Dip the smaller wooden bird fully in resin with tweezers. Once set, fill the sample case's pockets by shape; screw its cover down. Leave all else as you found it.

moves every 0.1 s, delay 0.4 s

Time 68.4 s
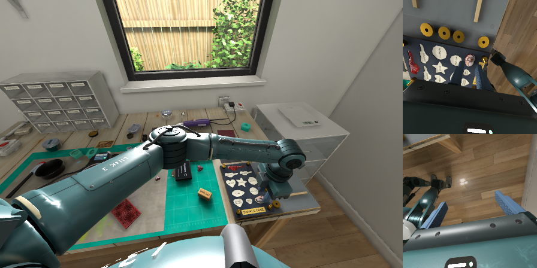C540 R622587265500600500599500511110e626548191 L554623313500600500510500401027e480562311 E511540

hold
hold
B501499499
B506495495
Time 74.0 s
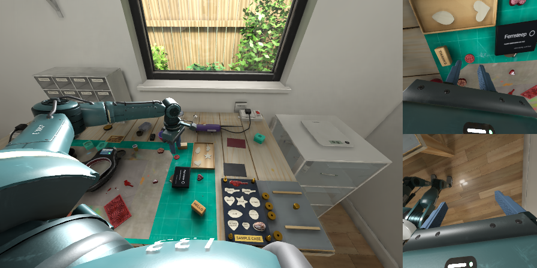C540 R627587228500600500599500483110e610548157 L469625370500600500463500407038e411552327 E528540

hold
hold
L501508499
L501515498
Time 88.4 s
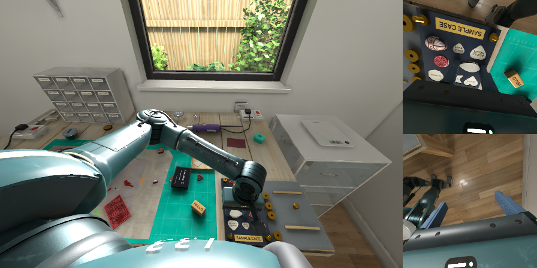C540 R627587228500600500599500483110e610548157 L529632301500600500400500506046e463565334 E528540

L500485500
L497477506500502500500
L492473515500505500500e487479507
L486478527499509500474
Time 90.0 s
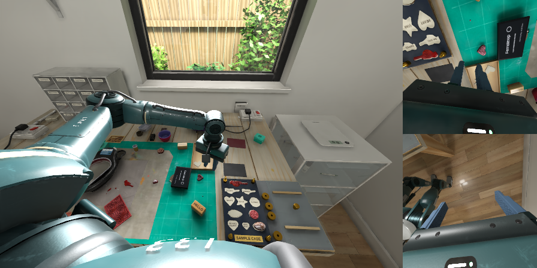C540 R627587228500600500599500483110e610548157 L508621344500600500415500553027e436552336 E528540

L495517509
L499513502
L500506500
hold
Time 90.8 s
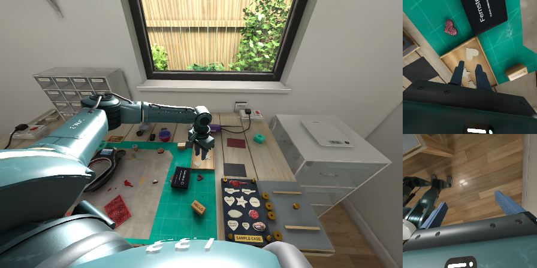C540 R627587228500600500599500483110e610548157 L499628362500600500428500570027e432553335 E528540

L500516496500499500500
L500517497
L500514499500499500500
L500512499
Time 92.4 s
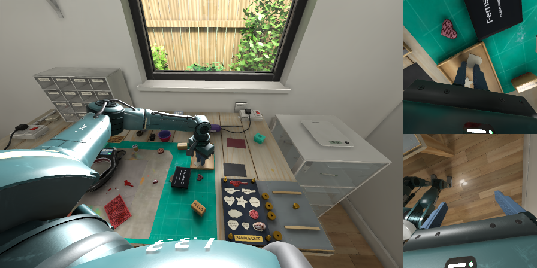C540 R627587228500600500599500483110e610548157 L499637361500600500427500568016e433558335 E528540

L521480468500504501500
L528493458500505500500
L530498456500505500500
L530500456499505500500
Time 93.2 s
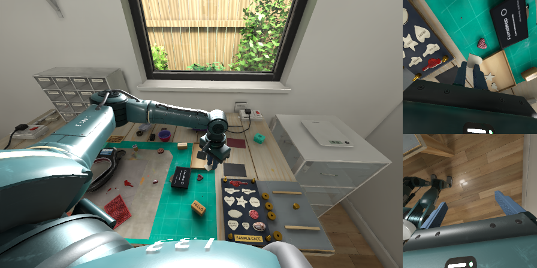C540 R627587228500600500599500483110e610548157 L513621340500600500433500574016e438551337 E528540

L519509472500504499500
L511516482
L504520493
L501517499500500500500
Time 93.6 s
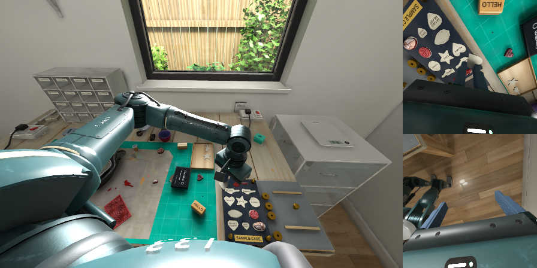C540 R627587228500600500599500483110e610548157 L525621321500600500438500578016e452552338 E528540

L500513501
L500508500
hold
L500501500
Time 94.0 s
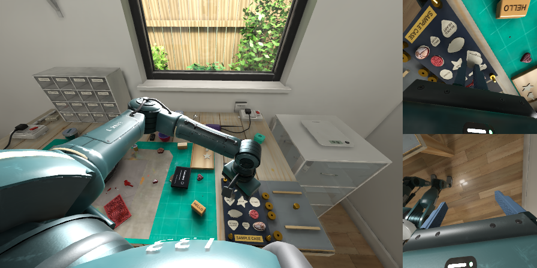C540 R627587228500600500599500483110e610548157 L529628314500600500440500580016e460557336 E528540

hold
hold
hold
L500500501500495500500
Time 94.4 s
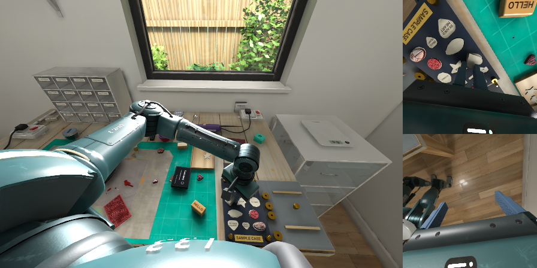C540 R627587228500600500599500483110e610548157 L529630314500600500440500580016e460559336 E528540

L500501501500490500500
L500502501500489500500
L500502501501490500500
L500502501501494500500
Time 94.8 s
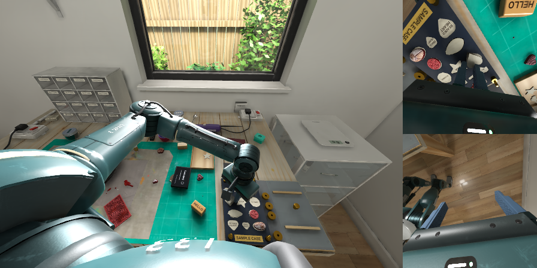C540 R627587228500600500599500483110e610548157 L529630314500600500439500580016e460559336 E528540

L500503500500498500510
L500503500500499500507
L500501500500500500500
hold
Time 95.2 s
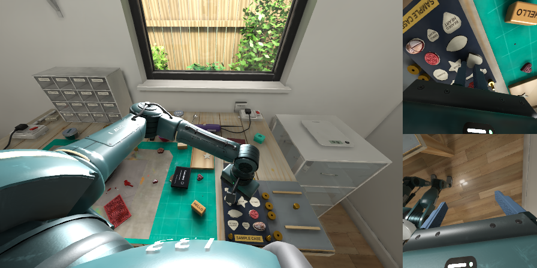C540 R627587228500600500599500483110e610548157 L529631315500600500428500569016e460560336 E528540

L500498500
L500489500
L499479502500498500522
L496474510500491500500
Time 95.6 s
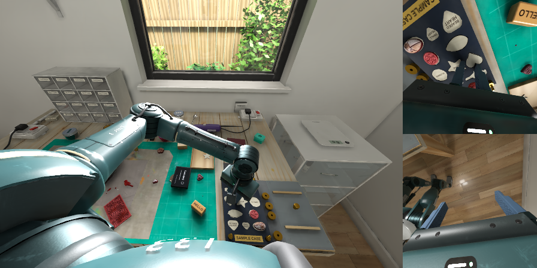C540 R627587228500600500599500483110e610548157 L529632315500600500427500569023e460560336 E528540

L492476519500483500500
L488484529500474500500
L485495536500467500500e479493502
L484500539501465500500
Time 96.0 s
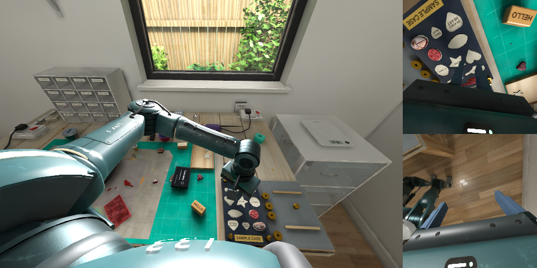C540 R627587228500600500599500483110e610548157 L529626316500600500426500567030e459558336 E528540

L484500540501464500500
L484500538500464500500
L483501538500465500500
L484500539501465500500
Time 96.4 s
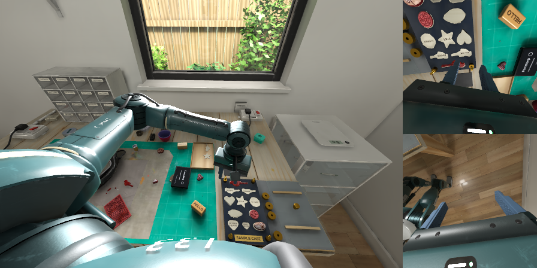C540 R627587228500600500599500483110e610548157 L524620329500600500405500531045e451554337 E528540

L484500539501465501500
L484500539501465501500
L484502537501466500500e496498500
L487506532501470500500
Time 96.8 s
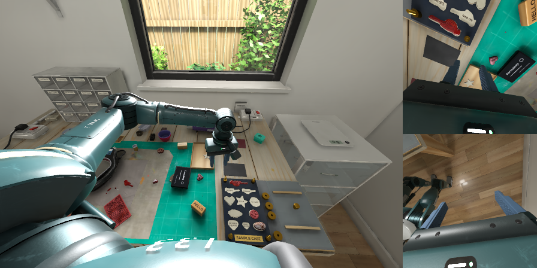C540 R627587228500600500599500483110e610548157 L516620346500600500403500477045e444554337 E528540

L490511525501477500500
L494516514500487500500
L498517506500495500500
L500511501
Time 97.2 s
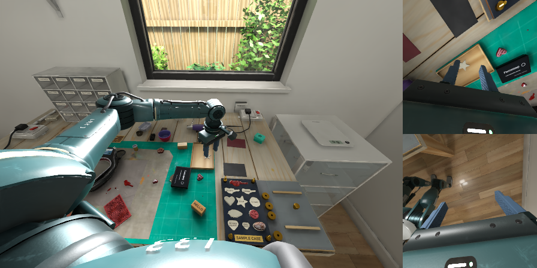C540 R627587228500600500599500483110e610548157 L510621363500600500427500432045e441554337 E528540

hold
hold
L500500500
hold
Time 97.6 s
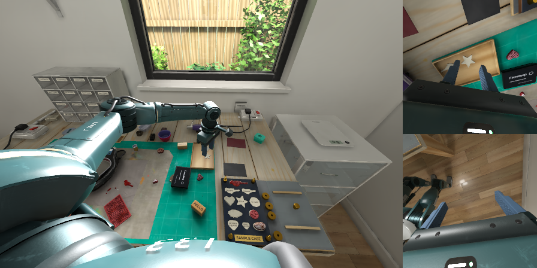C540 R627587228500600500599500483110e610548157 L507628368500600499440499420045e442557336 E528540

hold
L499508501
L498516502
L498517502
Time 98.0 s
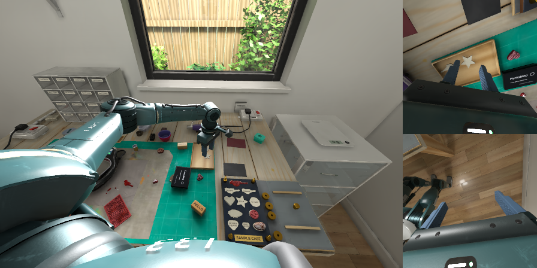C540 R627587228500600500599500483110e610548157 L507628369500600500440500420045e442557336 E528540

L499514502
L500512500
L500511500
L500506500
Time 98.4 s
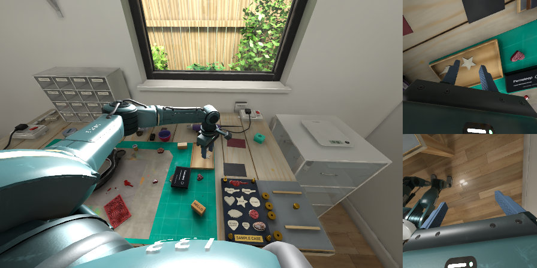C540 R627587228500600500599500483110e610548157 L507632369500600500440500420045e442559336 E528540

L500503500
hold
L500503499500500500487
hold
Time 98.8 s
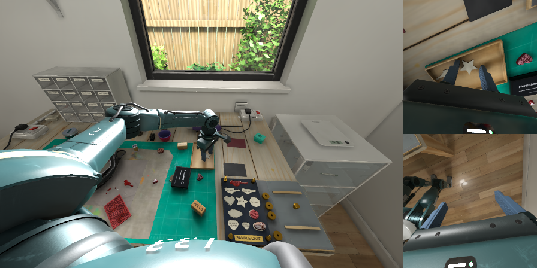C540 R627587228500600500599500483110e610548157 L507636370500600500440500420045e443561336 E528540

hold
L499503500
L499501500
L499493500500500501494
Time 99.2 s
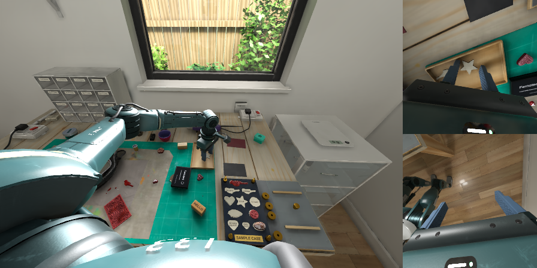C540 R627587228500600500599500483110e610548157 L507636370501600501440501420041e443562336 E528540

L499481499
L502467495500498500500e494483503
L506461489500495500500e494479503
L512471478500490501500e499487502
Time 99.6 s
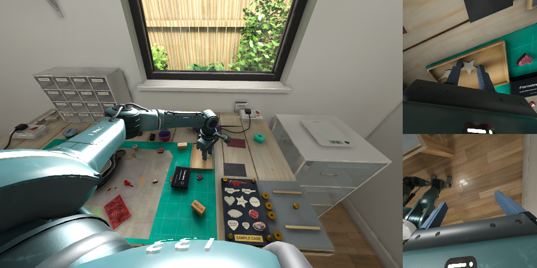C540 R627587228500600500599500483110e610548157 L507636370500600500440501420036e443562336 E528540

L517486466500485501500
L520496461500482500500
L521499460500482500500
L521500461500482500500
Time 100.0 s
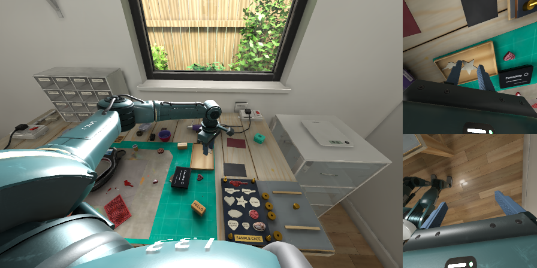C540 R628587228500600500599500483110e610548157 L509623366500600501444501417036e441556337 E528540

L521500460500482500500
L520500460500482500500
L520500461501482500500e520502500
L521500461501482500500
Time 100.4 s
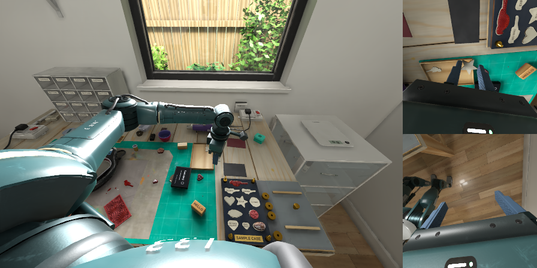C540 R627587228500600500599500483110e610548157 L517621349500600500467500405036e444556337 E528540

L521500460500482500500
L521501460500482500500
L520502463500482499500
L515507470500486499500
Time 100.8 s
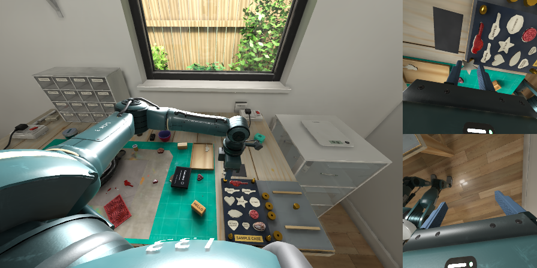C540 R627587228500600500599500483110e610548157 L526620332500600501494501400036e451558337 E528540

L510514480500491500500
L505518490500495500500
L502518497
L500514500
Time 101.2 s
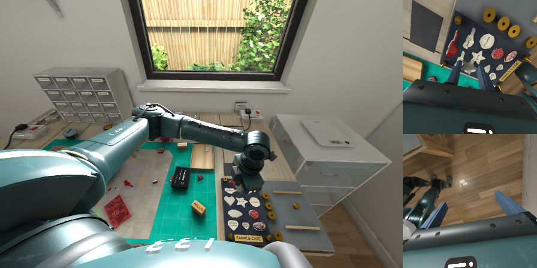C540 R627587228500600500599500483110e610548157 L535621315500600500520500402036e462561335 E528540

L500510500
L500505500
L500502500
hold
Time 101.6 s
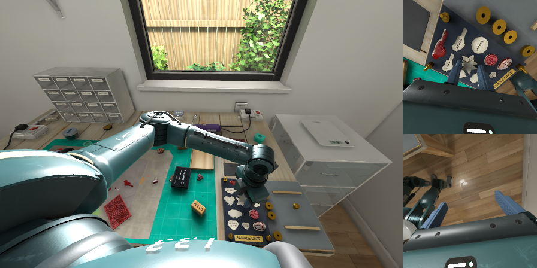C540 R627587228500600500599500483110e610548157 L537629311500600500526500404036e466566333 E528540

hold
hold
L500501501500499500500
L500503501500497500500
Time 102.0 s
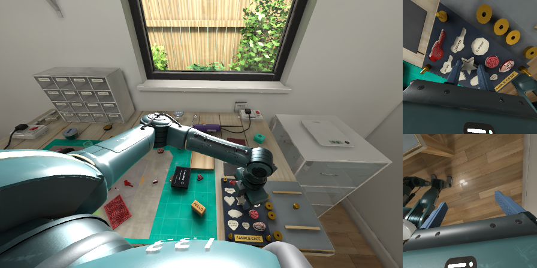C540 R627587228500600500599500483110e610548157 L537631311500600500526500404036e466567333 E528540

L500504501
L500503500500499500510
L500502500500500500506
L500499500
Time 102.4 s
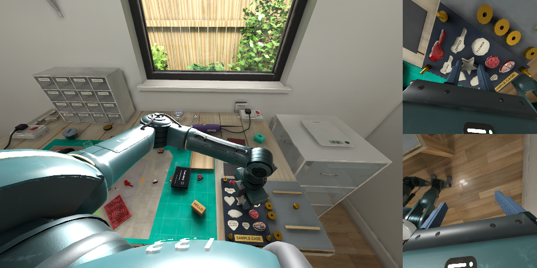C540 R627587228500600500599500483110e610548157 L537631311500600500527500404036e466567333 E528540

L500488500
L499478502500499500483
L494474514500493500500e491483507
L489476529501485500500
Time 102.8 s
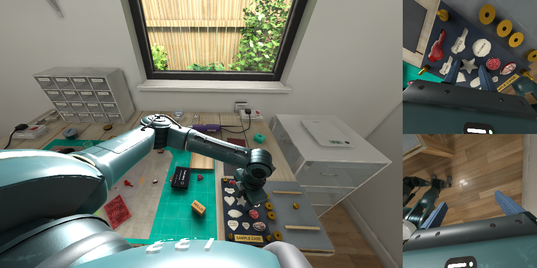C540 R627587228500600500599500483110e610548157 L537632311500600500529500404042e466568332 E528540

L484485542500479500500
L481495548500476500500
L480500551500475500500
L480501551500474500500
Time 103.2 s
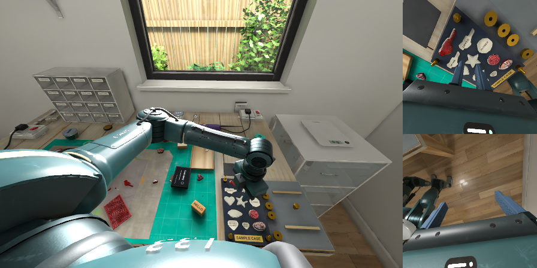C540 R627587228500600500599500483110e610548157 L535623316500600500536500407025e464564334 E528540

L480500550501474500500
L480500550501474500500
L480500551501475500500
L480500551500475500500e496495501
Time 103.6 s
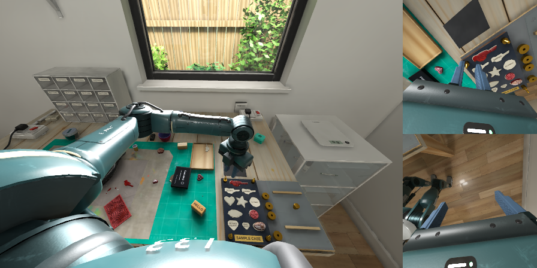C540 R627587228500600500599500483110e610548157 L527621337500600500567500426025e454561336 E528540

L481500551500474500500e500494501
L481501550501475500500
L484505544501478500500
L487510536501482500500
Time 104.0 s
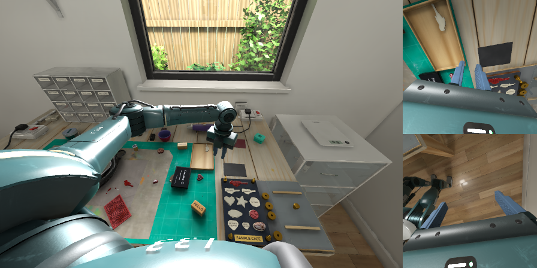C540 R627587228500600500599500483110e610548157 L518621359500600500590500457025e447560336 E528540

L492516521501490500500
L497518507501496500500
L500512501
hold
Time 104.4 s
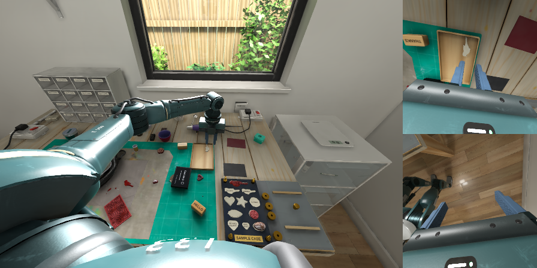C540 R627587228500600500599500483110e610548157 L510622380500600499600500492025e449559337 E528540

hold
hold
hold
L499508499
